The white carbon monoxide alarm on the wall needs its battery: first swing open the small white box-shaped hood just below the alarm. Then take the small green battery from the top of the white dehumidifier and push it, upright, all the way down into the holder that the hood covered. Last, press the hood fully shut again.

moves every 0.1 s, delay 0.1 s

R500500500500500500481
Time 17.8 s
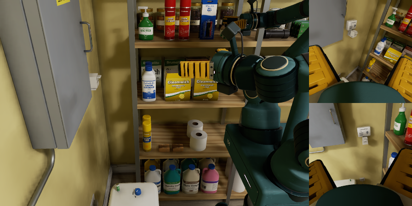C527 R575544522400507499499497600087e640518443 L525544394441508581580493559087e635520341

R493503499500498500500
R481508499500494499500
R469514498500491498500
R459519498500488497500
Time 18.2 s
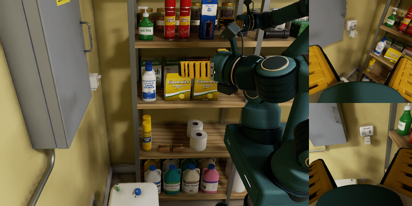C527 R570546522401508494493497600078e640517446 L525544394441508581580493559087e635520341

R454520497500487497500
R451521497500487496500
R451521497500488495500e476488547
R450521497501488494500
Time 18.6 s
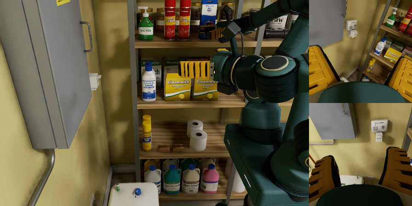C527 R551554521404513475475498597069e637512464 L525544394441508581580493559087e635520341

R450521497501489494500
R451520497502491494500
R450520498502491493500
R451519498503492492500
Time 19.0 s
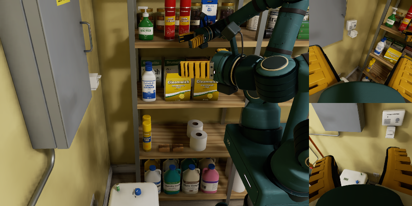C527 R529563519411522461460499591069e624509483 L525544394441508581580493559087e635520341

R449520498503493491500
R450518498503495491500
R450518499504496491500
R449518499505497490500
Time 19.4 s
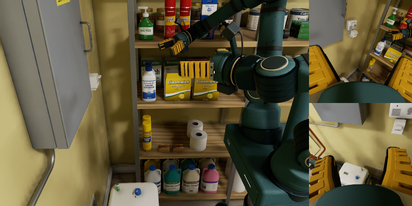C527 R508571518419535453450501587069e609510498 L525544394441508581580493559087e635520341

R450517500506499489500
R449516501506502489500
R449515503506504490500
R450515504506506490500
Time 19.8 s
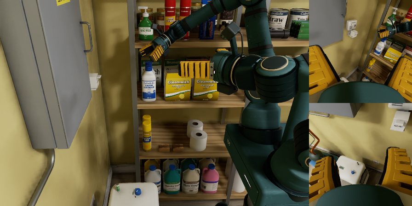C527 R486579518427551455449503586069e593515509 L525544394441508581580493559087e635520341

R449515505506509490500
R449514506506511490500
R448514507506512490500
R448513509505514490500
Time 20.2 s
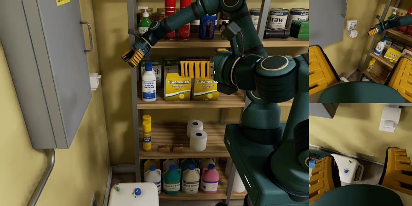C527 R465585519431565468460502592069e576521514 L525544394441508581580493559087e635520341

R450513509505515490500
R453512509504516490500
R457510509503516491500
R461509509503515492500
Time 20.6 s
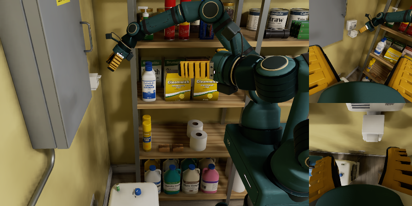C527 R444591522437576485479502598069e555530508 L525544394441508581580493559087e635520341

R468507508503513494500
R477505506502510496500
R487502505501506498500
R495500503501503499500
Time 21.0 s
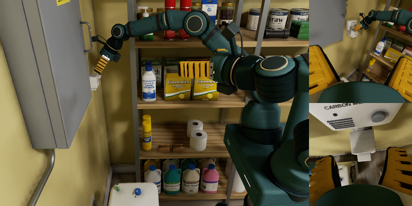C527 R432594525442582497495500600069e540540501 L525544394441508581580493559087e635520341

hold
hold
hold
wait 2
R500500501
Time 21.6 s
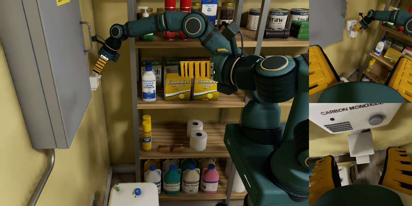C527 R431594525443582498497500600069e538541500 L525544394441508581580493559087e635520341

hold
R500501501
hold
hold
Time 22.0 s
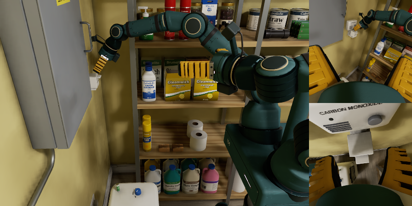C527 R431594526443582498497500600069e538541500 L525544394441508581580493559087e635520341

R496505500
R491511500
R488517500
R487518500500501500500
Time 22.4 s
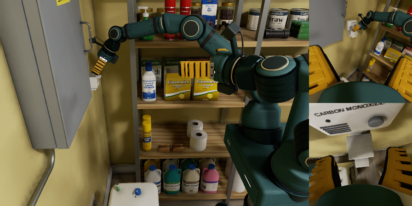C527 R429597526443582498497500600069e536543500 L525544394441508581580493559087e635520341

R487517500
R489514500
R491512500
R494508500
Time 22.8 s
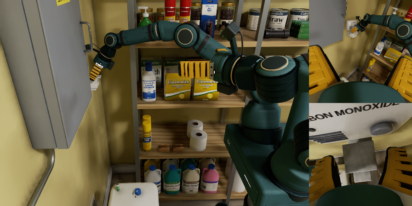C527 R424604526443582499498500600069e531551500 L525544394441508581580493559087e635520341

R497504499
hold
R500500500500501500500
R500500500500501500474
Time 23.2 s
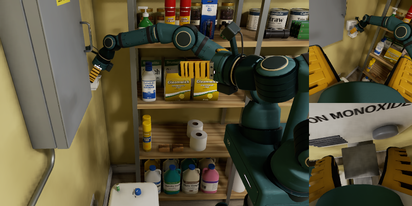C527 R423605526443582499498500600069e530553500 L525544394441508581580493559087e635520341

hold
hold
hold
hold
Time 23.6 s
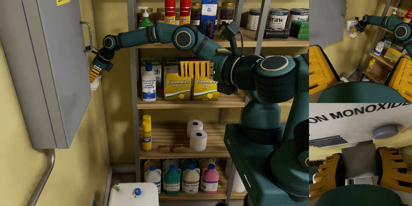C527 R422605526443582499498500600050e530553499 L525544394441508581580493559087e635520341

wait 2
R504499501500500500490
R510498501500500501500
R517499501
R522501501
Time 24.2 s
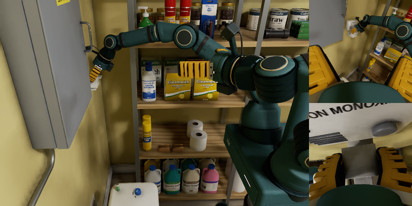C527 R424605526442581499498500600050e531551500 L525544394441508581580493559087e635520341

R525506501501501500500
R526510501501501501500
R525514501501501501500
R523518501
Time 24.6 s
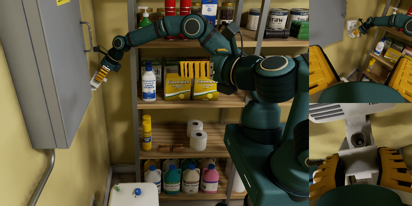C527 R433606526440580498497501600050e539541502 L525544394442508581580493559087e635520341

R519520500501501500500
R516521500501501500500
R512520500
R508518500500501500500
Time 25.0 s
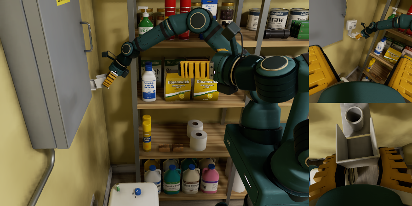C527 R441613526438578499498500600050e544538505 L525544394441508581580493559087e635520341

R505514500500500500500
R503511500500500500519
hold
hold
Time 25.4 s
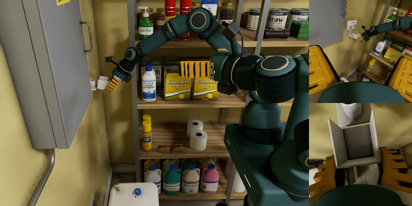C527 R443619526437577499498500600050e545539507 L525544394441508581580493559087e635520341

hold
hold
hold
hold
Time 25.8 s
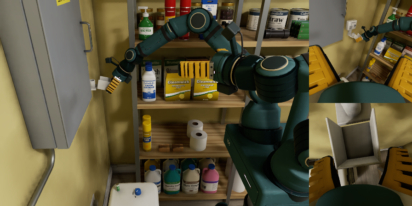C527 R443619526437578499498500600072e544539507 L525544394441508581580493559087e635520341

hold
R499500499
hold
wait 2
R513504499
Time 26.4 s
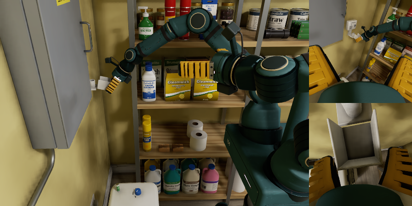C527 R443619526437578499498500600072e544539507 L525544394441508581580493559087e635520341

R526509496
R532520490500500499500
R529531482500500497500
R517541475500499496500
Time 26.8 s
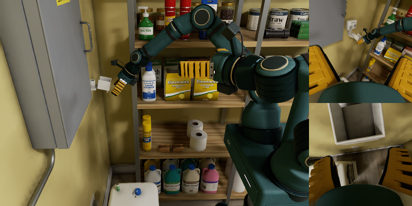C527 R452623524437578499498500600072e549536509 L525544394441508581580493559087e635520341

R505545470500499495500
R500546470500500495500
R499545469500500496500
R500546468500500497500
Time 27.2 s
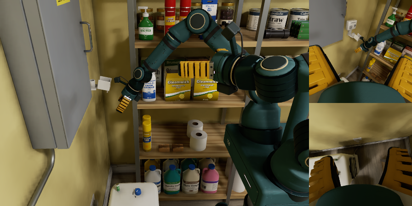C527 R456642512443582499498500600072e542541507 L525544394441508581580493559087e635520341

R499547469500500497470
R499547469
R498545469e476530485
R499545469e477532484
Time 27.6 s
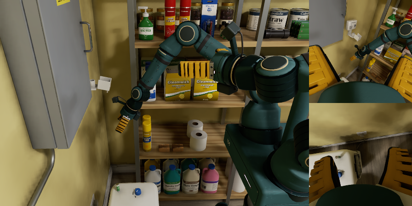C527 R455661499446584498498500600072e531552502 L525544394441508581580493559087e635520341

R499546468e478534485
R499545470e480536487
R499546469
R499545469500499501500
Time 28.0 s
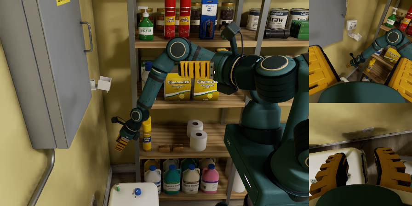C527 R455681486446584499498500600044e522566495 L525544394441508581580493559087e635520341

R499545470500499502500
R499542472500500502500
R500539474500500502500
R500530479500500502500e494530485
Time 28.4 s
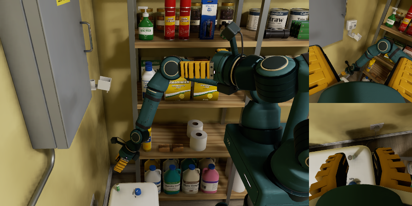C527 R454700473445583498497500600044e516584489 L525544394441508581580493559087e635520341

R500521486500500502500
R499511492
R500504497
hold
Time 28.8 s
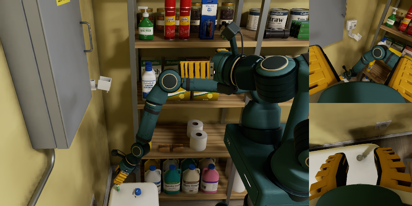C527 R454710466443582498497500600044e514594484 L525544394441508581580493559087e635520341

hold
R498508499
R496517497
R495523497
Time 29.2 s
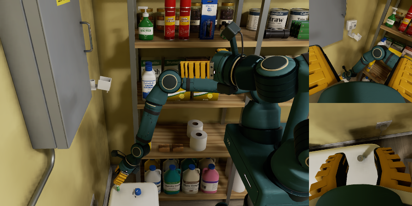C527 R454711466443582498497500600044e514595484 L525544394441508581580493559087e635520341

R496522498
R498519499
R499514499
R499507500
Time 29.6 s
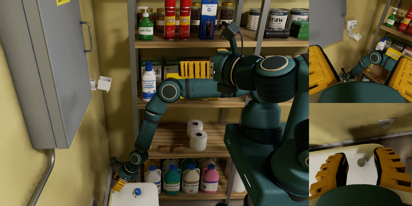C527 R452720465443582498497500600044e514605482 L525544394441508581580493559087e635520341

hold
hold
R500500500500500500465
hold
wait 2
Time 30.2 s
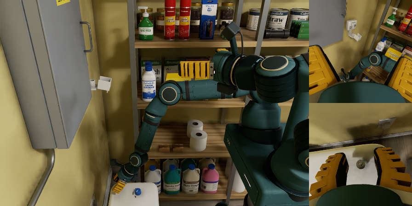C527 R452722465443582498497500600044e514607482 L525544394441508581580493559087e635520341

hold
hold
hold
hold
hold
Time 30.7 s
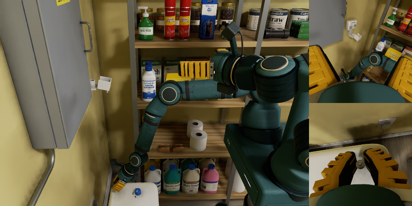C527 R452722465443582498497500600013e514607482 L525544394441508581580493559087e635520341

hold
R500500500500500500496
hold
hold
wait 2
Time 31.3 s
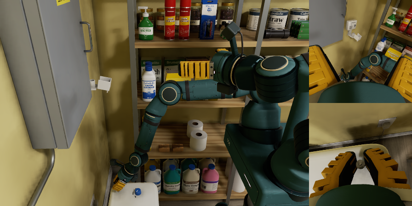C527 R452722465443582498497500600013e514607482 L525544394441508581580493559087e635520341

hold
R500489500
R500475500
R499461502e499460499 Le500501500
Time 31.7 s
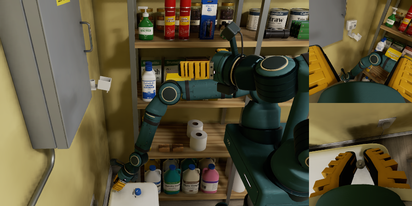C527 R452721465443582498497500600012e514605482 L525544394441508581580493559087e635520341

R501454505
R501448510500500499500
R502448515500500498500
R502447519500501497500
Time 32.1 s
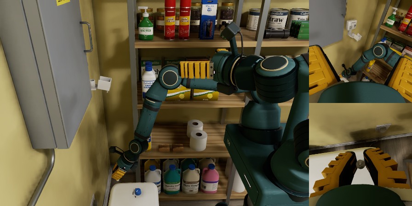C527 R452702467443582498497500600012e515587484 L525544394441508581580493559087e635520341

R502449521
R502449522500501497500
R502448524
R502448523500500498500
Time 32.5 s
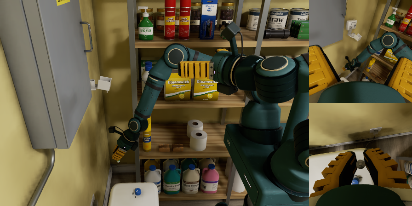C527 R453680476446584499498500600012e520566487 L525544394441508581580493559087e635520341

R503448523501500498500
R503448522501500498500
R502449522
R502449523500500499500
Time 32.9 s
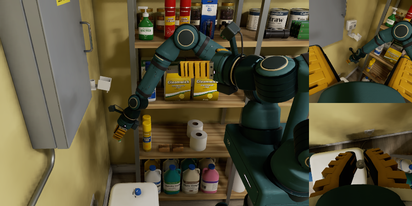C527 R455658485448585499498500600012e529548487 L525544394442508581580493559087e635520341

R502448523
R503450522e525473499
R502449522500501500500e525475502
R502450523500501501500e524477502
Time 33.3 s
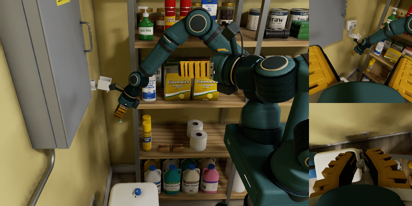C527 R456636494448585499498500600012e540535486 L525544394442508581580493559087e635520341

R502449523500500502500
R502449522500500502500
R502450522500500502500
R499449524500500502500
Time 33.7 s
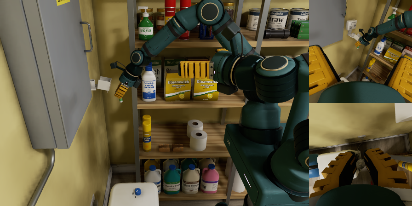C527 R457615504446584499498500600012e550525488 L525544394441508581580493559087e635520341

R493451525500500502500
R480462525500500502500
R466474525500500502500
R455491522
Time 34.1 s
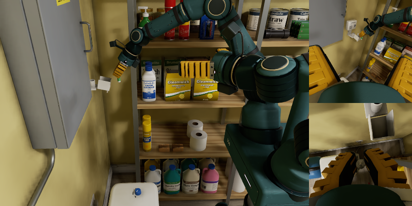C527 R454595514444583499498500600012e555523490 L525544394441508581580493559087e635520341

R450504519
R451511514
R455513512
R464511509
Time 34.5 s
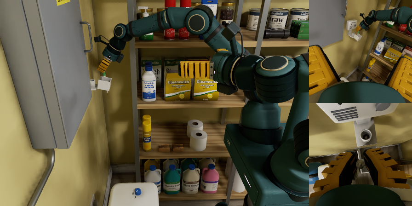C527 R434594523443583499498500600012e538537492 L525544394441508581580493559087e635520341

R475509506
R486504503
hold
hold
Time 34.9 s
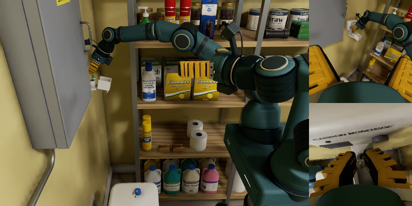C527 R422598525443582499498500600012e528552494 L525544394441508581580493559087e635520341

hold
R500501500
R498502500
R497503500
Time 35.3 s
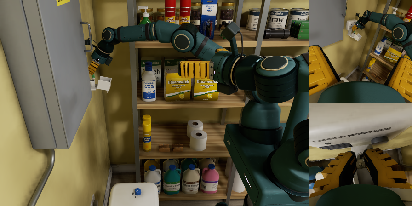C527 R422598525443582499498500600012e528552494 L525544394441508581580493559087e635520341

R496504500
R496504500
R497504500
R499505500
